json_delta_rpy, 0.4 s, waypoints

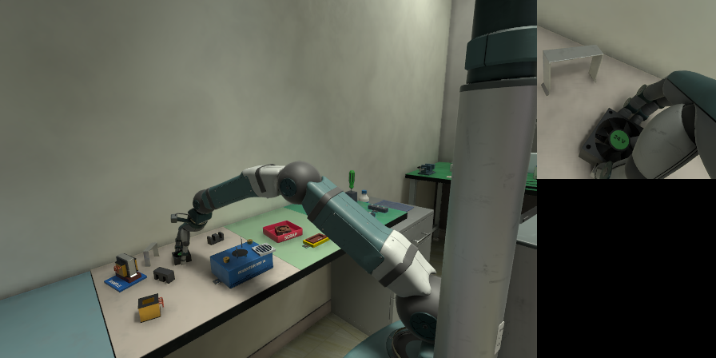R 739 293 24, -5 31 -95, 100 -4 -6, 53, tips 16 13 125, 24 81 125, 7 81 126. Camera -162 460 469, 84 -50 -22, -52 -85 -5

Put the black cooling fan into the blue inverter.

{"arm": {"position": {"x": -0.8, "y": 2.9, "z": 0.0}, "rotation": {"roll": -11.7, "pitch": 0.8, "yaw": 16.2}, "grip": 0.41, "thumb": {"thumb_x": -0.7, "thumb_y": 6.7, "thumb_z": -0.3}, "index": {"index_x": 0.1, "index_y": -2.9, "index_z": -0.1}, "middle": {"middle_x": -0.1, "middle_y": -2.9, "middle_z": -0.3}}}
